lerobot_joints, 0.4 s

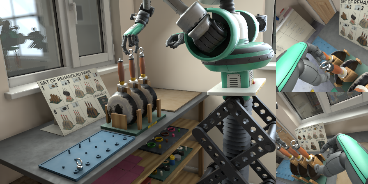R joints 77 105 -71 137 131 -25 32, 389 -182 383, 1 88 -47, 100 -2 0, 21, tips 14 22 125, 15 72 126, 6 43 74, -10 40 66, -22 39 59. L joints 143 16 -125 97 109 -97 133, 467 108 379, -1 -2 -100, -32 -95 2, 37, tips 15 -21 124, 23 -73 126, 6 -73 125, -10 -40 66, -21 -39 59. Torso joints 288. Base. Camera -275 1145 490, 55 -80 -25, -83 -56 -6
{"right_j1.pos": 76.7, "right_j2.pos": 105.1, "right_j3.pos": -71.0, "right_j4.pos": 136.9, "right_j5.pos": 131.2, "right_j6.pos": -25.3, "right_j7.pos": 31.6, "right_grip.pos": 22, "right_thumb_x.pos": 14.3, "right_thumb_y.pos": 21.6, "right_thumb_z.pos": 124.9, "right_index_x.pos": 15.5, "right_index_y.pos": 71.8, "right_index_z.pos": 125.9, "right_middle_x.pos": 6.2, "right_middle_y.pos": 43.2, "right_middle_z.pos": 73.7, "right_ring_x.pos": -9.8, "right_ring_y.pos": 40.3, "right_ring_z.pos": 65.7, "right_little_x.pos": -21.5, "right_little_y.pos": 38.8, "right_little_z.pos": 59.2, "left_j1.pos": 143.3, "left_j2.pos": 16.2, "left_j3.pos": -125.2, "left_j4.pos": 97.2, "left_j5.pos": 109.3, "left_j6.pos": -96.8, "left_j7.pos": 132.5, "left_grip.pos": 39, "left_thumb_x.pos": 15.2, "left_thumb_y.pos": -20.5, "left_thumb_z.pos": 124.5, "left_index_x.pos": 23.1, "left_index_y.pos": -72.6, "left_index_z.pos": 125.6, "left_middle_x.pos": 6.5, "left_middle_y.pos": -72.7, "left_middle_z.pos": 125.1, "left_ring_x.pos": -9.6, "left_ring_y.pos": -40.0, "left_ring_z.pos": 66.0, "left_little_x.pos": -21.2, "left_little_y.pos": -39.0, "left_little_z.pos": 59.0, "t1.pos": 287.9, "forward.pos": 0.0, "left.pos": 0.0, "turn_left.pos": 0.0}

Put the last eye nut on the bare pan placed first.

{"right_j1.pos": 76.5, "right_j2.pos": 105.1, "right_j3.pos": -70.9, "right_j4.pos": 137.0, "right_j5.pos": 130.9, "right_j6.pos": -25.1, "right_j7.pos": 31.9, "right_grip.pos": 22, "right_thumb_x.pos": 14.5, "right_thumb_y.pos": 21.8, "right_thumb_z.pos": 124.9, "right_index_x.pos": 15.4, "right_index_y.pos": 71.6, "right_index_z.pos": 125.8, "right_middle_x.pos": 6.1, "right_middle_y.pos": 43.3, "right_middle_z.pos": 73.9, "right_ring_x.pos": -9.9, "right_ring_y.pos": 40.0, "right_ring_z.pos": 65.5, "right_little_x.pos": -21.4, "right_little_y.pos": 39.6, "right_little_z.pos": 59.0, "left_j1.pos": 148.2, "left_j2.pos": 22.4, "left_j3.pos": -126.0, "left_j4.pos": 101.2, "left_j5.pos": 108.3, "left_j6.pos": -97.6, "left_j7.pos": 127.3, "left_grip.pos": 38, "left_thumb_x.pos": 15.0, "left_thumb_y.pos": -20.7, "left_thumb_z.pos": 124.5, "left_index_x.pos": 22.7, "left_index_y.pos": -72.2, "left_index_z.pos": 125.6, "left_middle_x.pos": 6.4, "left_middle_y.pos": -72.9, "left_middle_z.pos": 125.1, "left_ring_x.pos": -9.7, "left_ring_y.pos": -40.0, "left_ring_z.pos": 66.2, "left_little_x.pos": -21.2, "left_little_y.pos": -39.0, "left_little_z.pos": 58.8, "t1.pos": 288.7, "forward.pos": 0.0, "left.pos": 0.0, "turn_left.pos": 0.0}
